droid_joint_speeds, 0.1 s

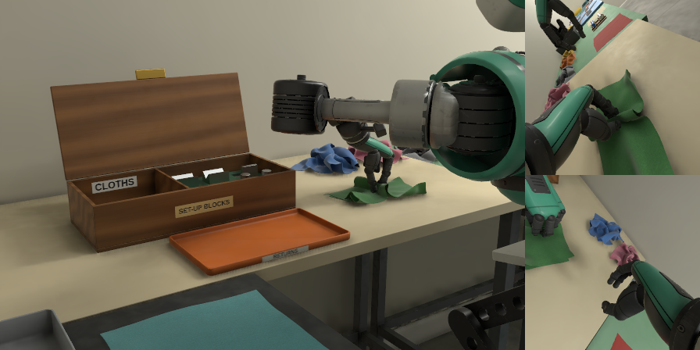R joints 90 76 -73 120 76 -64 26, 505 -249 112, -1 -1 -100, 94 34 -1, 35, tips 15 22 124, 23 72 125, 6 72 125, -10 40 66, -21 40 59. L joints 101 35 -101 92 114 -48 -42, 505 -3 17, 1 -2 -100, -3 100 -2, 0, tips 15 -33 124, 23 -47 125, 6 -50 125, -9 -40 59, -21 -39 54. Torso joints 200. Base. Camera -514 946 434, 82 -50 -27, -52 -85 -1

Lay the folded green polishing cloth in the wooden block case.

[0.00, 0.00, 0.00, 0.01, 0.00, 0.00, 0.01, 0.64, 0.000, 0.000, 0.000, 0.000, 0.000, 0.000, 0.000, 0.000, 0.000, 0.000, 0.000, 0.000, 0.000, 0.000, 0.000, 0.04, 0.02, 0.03, 0.03, 0.01, -0.05, 0.03, 1.00, 0.000, 0.000, 0.000, 0.000, 0.000, 0.000, 0.000, 0.000, 0.000, 0.000, 0.000, 0.000, 0.000, 0.000, 0.000, 0.000, 0.000, 0.000, 0.00]
